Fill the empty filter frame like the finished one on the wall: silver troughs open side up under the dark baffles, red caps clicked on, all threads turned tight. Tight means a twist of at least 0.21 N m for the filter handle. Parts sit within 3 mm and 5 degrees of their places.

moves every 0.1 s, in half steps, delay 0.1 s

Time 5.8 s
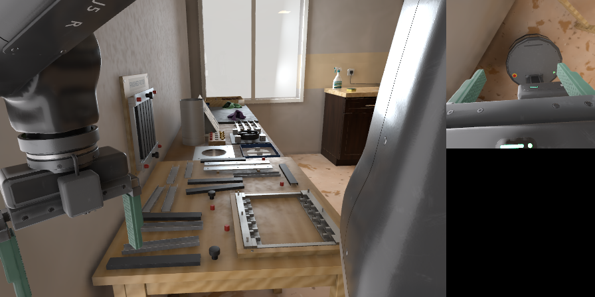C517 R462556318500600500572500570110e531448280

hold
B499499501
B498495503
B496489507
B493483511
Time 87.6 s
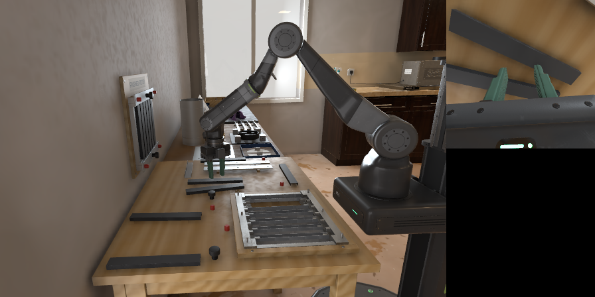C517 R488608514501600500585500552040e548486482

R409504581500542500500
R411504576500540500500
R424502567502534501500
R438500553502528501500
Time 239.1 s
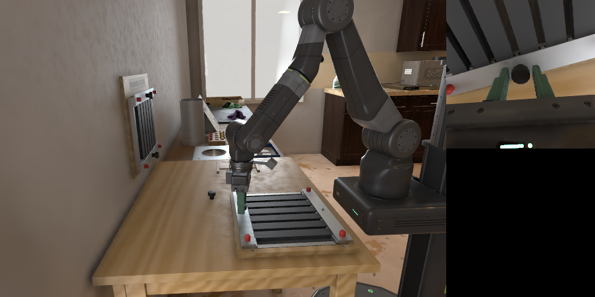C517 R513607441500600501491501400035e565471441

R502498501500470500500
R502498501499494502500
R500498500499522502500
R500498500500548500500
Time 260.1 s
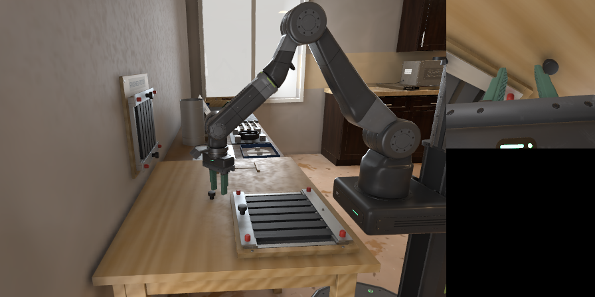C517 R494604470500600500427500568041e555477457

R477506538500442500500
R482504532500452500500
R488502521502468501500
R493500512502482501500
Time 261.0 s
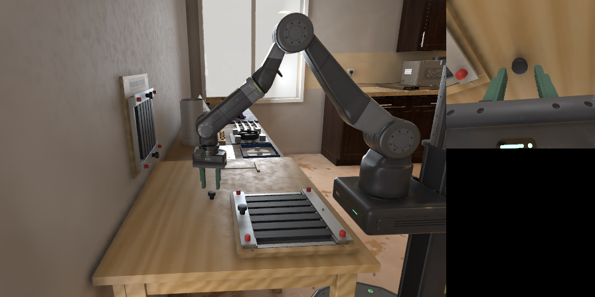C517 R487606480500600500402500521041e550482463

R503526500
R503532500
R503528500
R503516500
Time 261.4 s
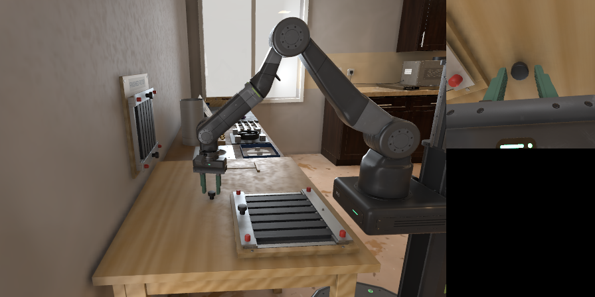C517 R487612480500600500402500521041e548484463

hold
hold
R503498500499498502460
hold
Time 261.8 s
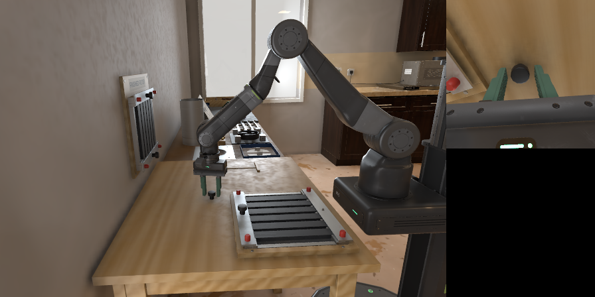C517 R487613480500600500402500521041e547485463

R500498500500500500500
hold
hold
R503498500
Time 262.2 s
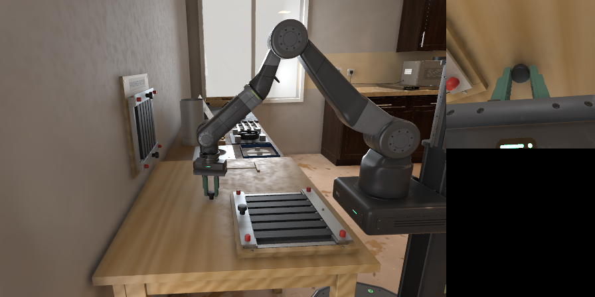C517 R487613480500600500402500521026e547485463

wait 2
R503486500
R503470500
R501446498
R505430497500496500500
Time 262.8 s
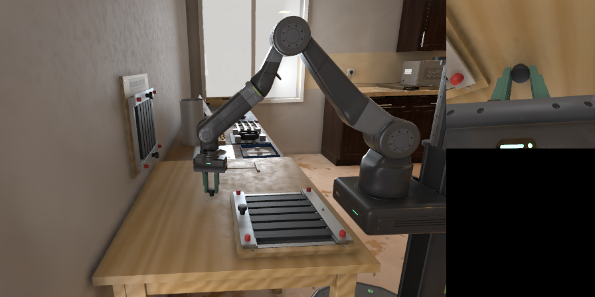C517 R487609480500600500402500521026e548483463

R522436492500484500500
R542454483500472500500
R566478471500456500500
R588494463500440500500
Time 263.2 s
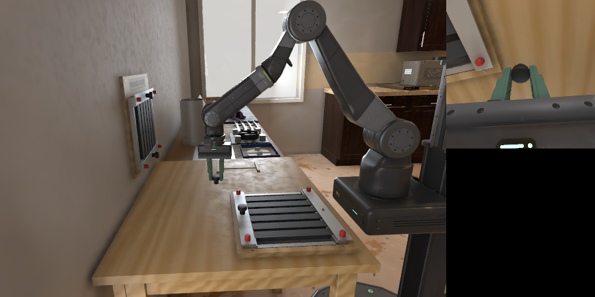C517 R494597477500600500400500505026e557475462

R601502459500430500500
R608502457501424498500
R611502454501422498500
R612502456500424500500
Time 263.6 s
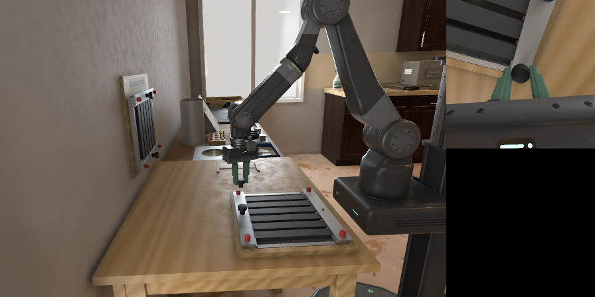C517 R516597468500600501412500452026e569466457

R612504456498424499500
R611504454498422499500
R611502454500422500500
R612502456500424500500
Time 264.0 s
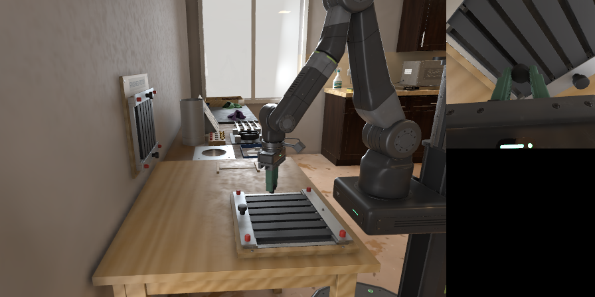C517 R541598458499600501455500411026e583459452

R611504457498424499500
R607504459500426497500
R593502463500434497500
R578502469498446499500
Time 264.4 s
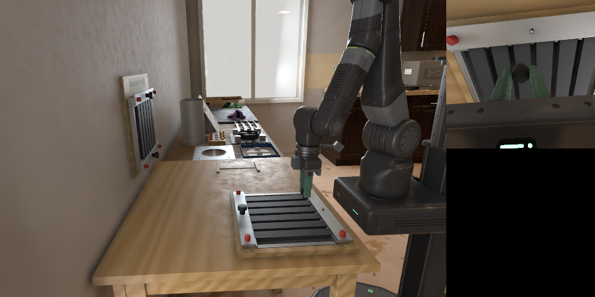C517 R564599449500600501511501401026e596454447

R555502478498464499500
R531500487498478499500
R512500495
hold
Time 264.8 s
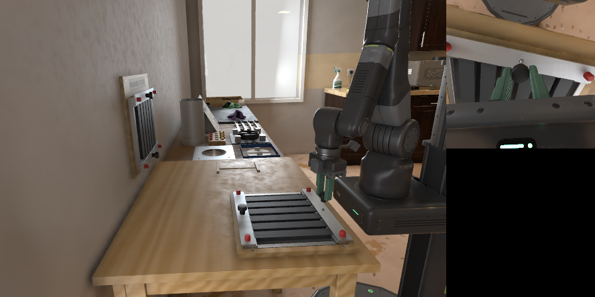C517 R575599445500600500535500406026e603453445

R498500499500500500500
hold
R500500500
R500508500
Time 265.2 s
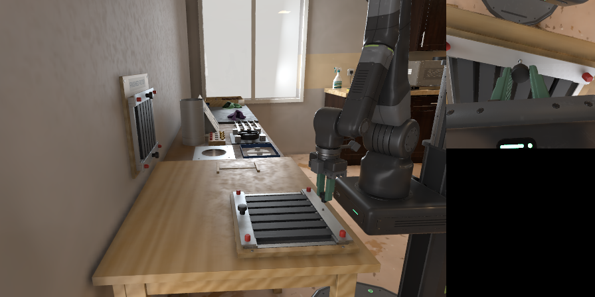C517 R575599445500600500536500407026e603453445

R500518500
R500522500
R500524500
R502520501
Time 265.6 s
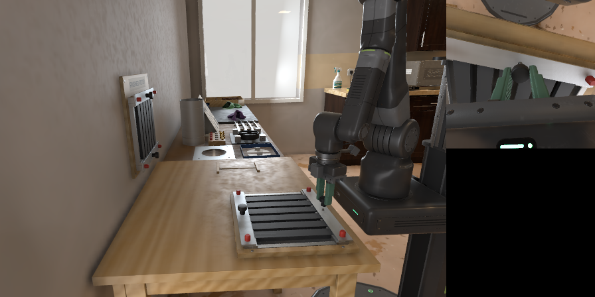C517 R575603444500600500535500406026e598455441

R502514501
hold
R502502501
hold
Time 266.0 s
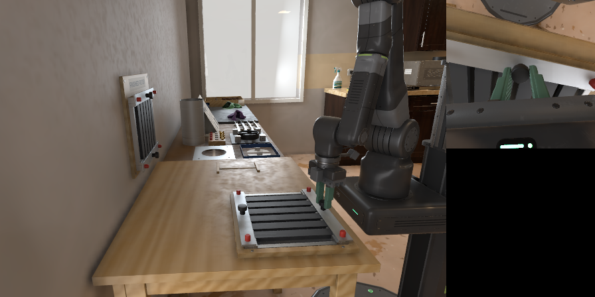C517 R575606444500600500536500407026e594457438

hold
R502502501500524500500
R502502501500550500500
R502502501500576500500
R502502501500598500500
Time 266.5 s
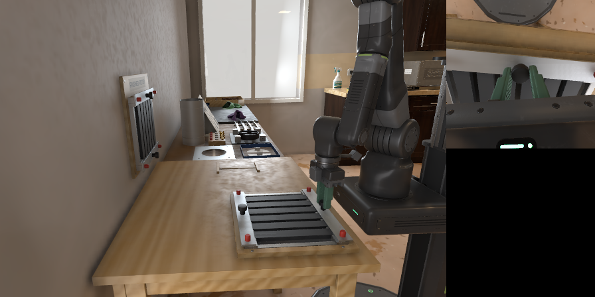C517 R575606444500600500518500402026e594457438

R502502501500608500500
R502502501500610500500
R502502501500610500500
R502502501499610502500
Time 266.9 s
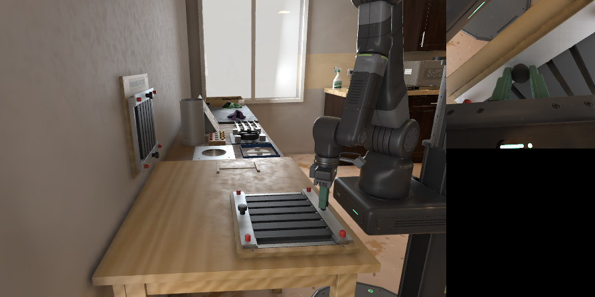C517 R575606445500600501444500417026e594457438

R500502500499608502500
R500502500499608502500
R500502500499610502500
R500502500499610502500
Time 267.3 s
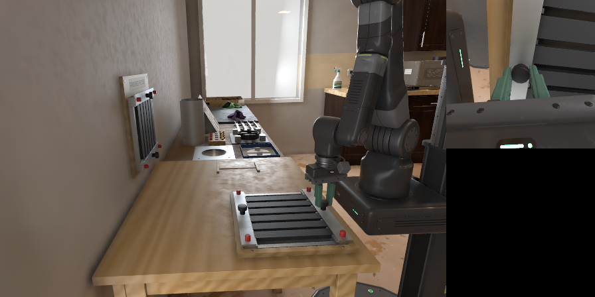C517 R575606445500600500401500485026e594457438

R500502500500610500500
R500502500500610500500
R500502500500610503500
R500502500502610501500
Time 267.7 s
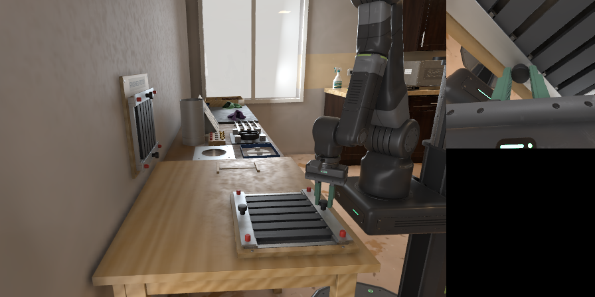C517 R575606445500600500422500563026e594457438

R500502500500610500500
R500502500500608500500
R500502500500608500500
R499502502499610502500
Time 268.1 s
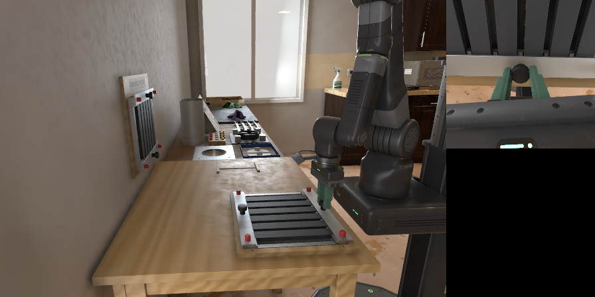C517 R575606444500600500494500600026e594457438

R499502502500610500500
R499502502500610500500
R499502502502610501500
R499502502502610501500
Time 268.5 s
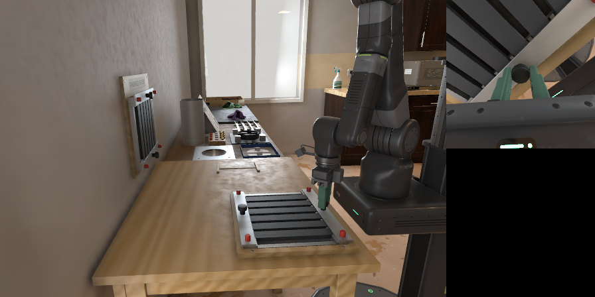C517 R575606444500600500569500572026e594457438

R499502502499610502500
R500502503499608502500
R500500503500608500500
R500500503500606500500
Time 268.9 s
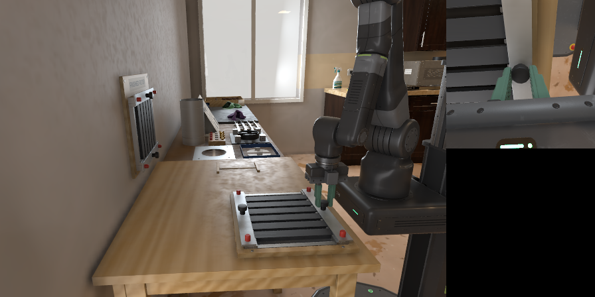C517 R575606444500600500600500498026e594457438

R500500503502588501500
R502500501502562501500
R502500501500534500500
hold
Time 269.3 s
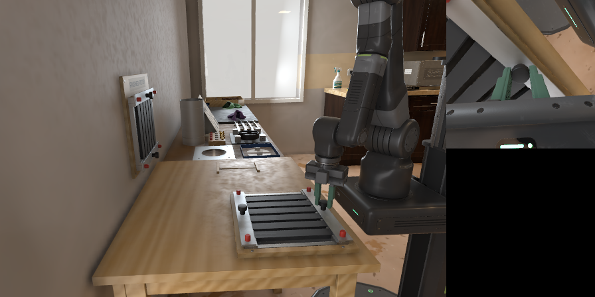C517 R575606444500600500578500438026e594457438

hold
R502500501500500500510
R502502501500500500509
hold
hold
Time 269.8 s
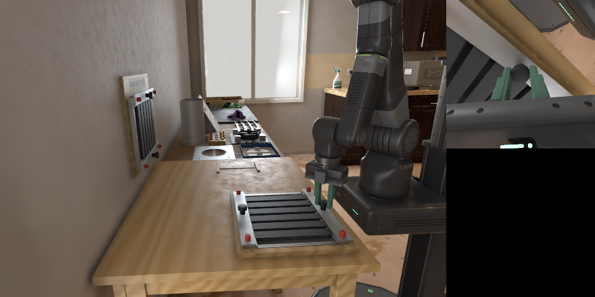C517 R575606444500600500575500434026e593457438

hold
hold
R500498500500496500500
R502498501500476500500
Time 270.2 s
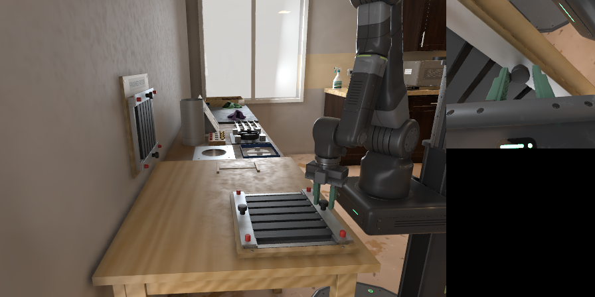C517 R575606444500600500575500434035e593457437

R502500501500452500500
R500500500500426500500
R500500500500402500500
R500500500500392500500
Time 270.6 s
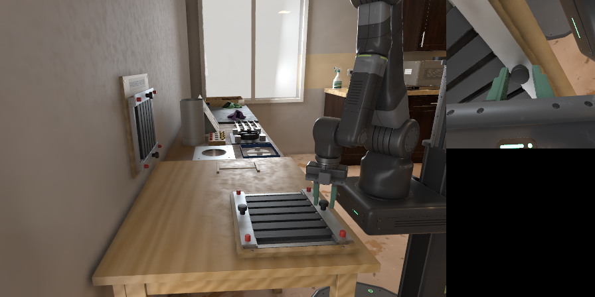C517 R575606444500600500593500464035e593457437

R500500503500392500500
R500500503500392500500
R500500500500392500500
R500500500500392500500
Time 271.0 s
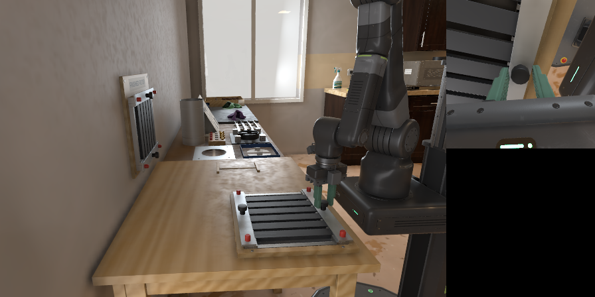C517 R575606445500600500590500544035e593457437

R500498500500392500500
R502498501500392500500
R502500501500390500500
R500500500501390498500
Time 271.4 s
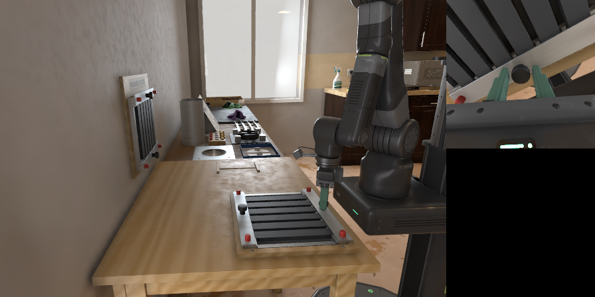C517 R575606444499600500528500596035e593457437

R500500500501392498500
R502500501500392500500
R502500501500392500500
R500500500500392500500
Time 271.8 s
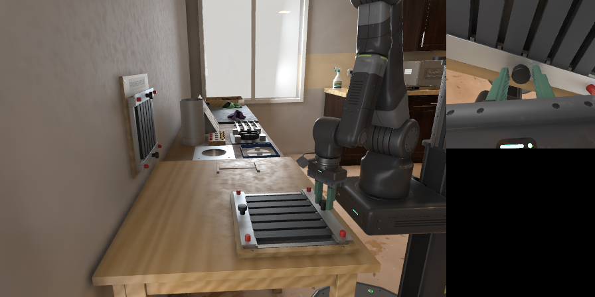C517 R575606444500600500448500585035e593457437

R499500502500392500500
R500498503500392500500
R502498501500392500500
R500500500500390500500
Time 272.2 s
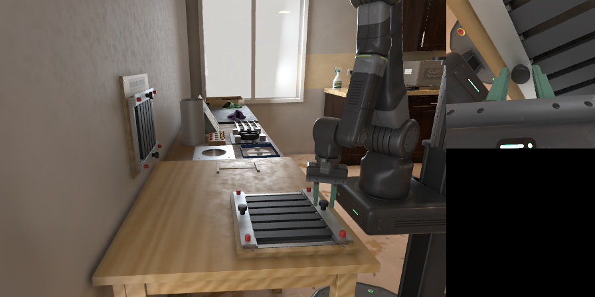C517 R575606444500600500402500519035e593457437

R500500500500390500500
R500500500500392500500
R502500501500392500500
R502500501500392500500
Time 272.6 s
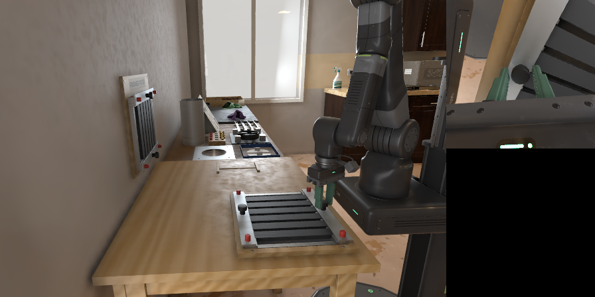C517 R575606444500600500420500440035e593457437

R502500501500392500500
R500500500500392500500
R500498500500396500465
R499498502500414500500
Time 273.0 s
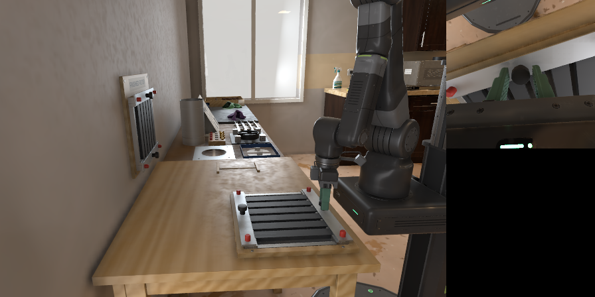C517 R575606444500600500491500400035e593457437

R500500503500438500500
R502500501500468500500
R500500500500494500500
R500500500500522500500
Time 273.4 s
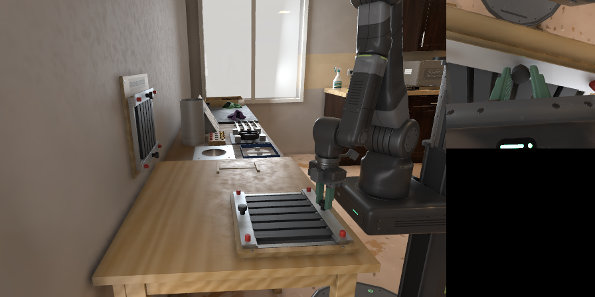C517 R575606445500600501538501407026e593457437

R500500500500548500500
R500500500500576500500
R500500500499598502500
R500500500499608502500
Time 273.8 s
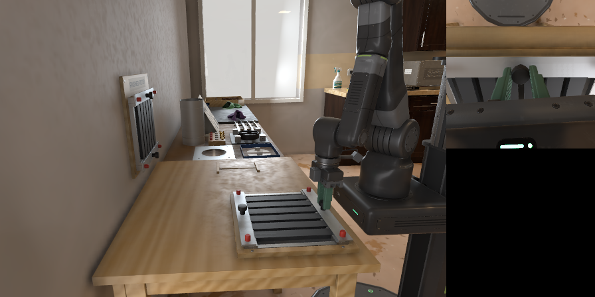C517 R575606444500600500504500400026e593457437

R500500500500608500500
R500500500500608500500
R500500500499610502500
R502498501499610502500
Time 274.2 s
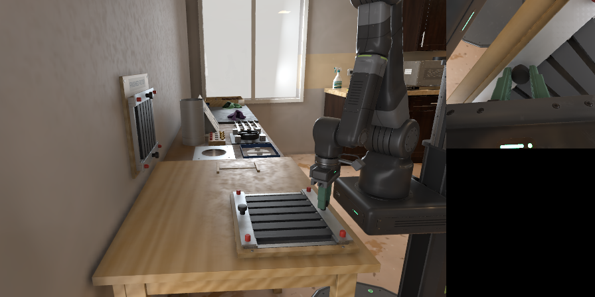C517 R575606444500600501429500429026e593457437

R502498501499608502500
R502498501499608502500
R502498501499610502500
R502498501500610500500
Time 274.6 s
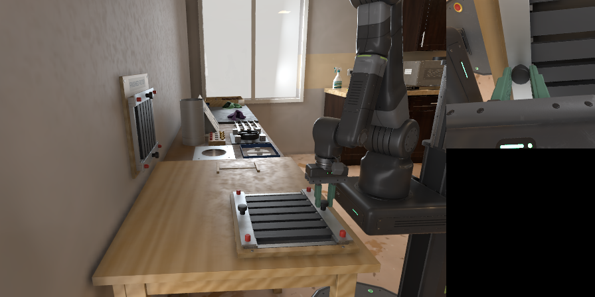C517 R575606444500600500400500505026e593457437

R502498501500608500500
R502498501502608501500
R502498501502610501500
R502498501500610500500
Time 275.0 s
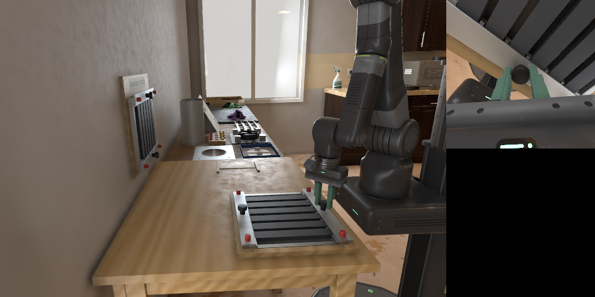C517 R575606444500600500437500577026e593457437

R502498501500610500500
R502498501502608501500
R502498501502608501500
R502498501500610500500
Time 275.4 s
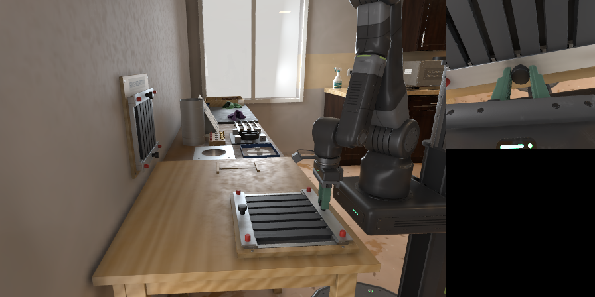C517 R575606444500600500515500599026e593457437

R503498500500610500500
R503498500500610500500
R502498501500610500500
R502498501500608500500
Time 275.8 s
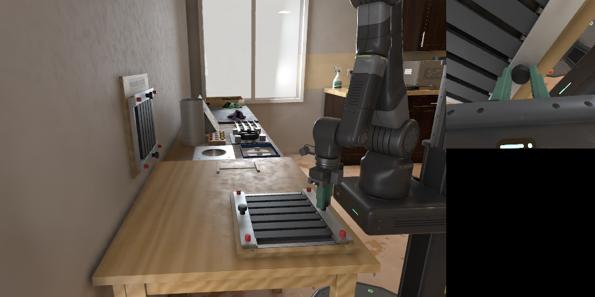C517 R575606444500600500584500555026e593457437

R500498500500608500500
R500498500500610500500
R500498500499606502500
R500498500500586500500
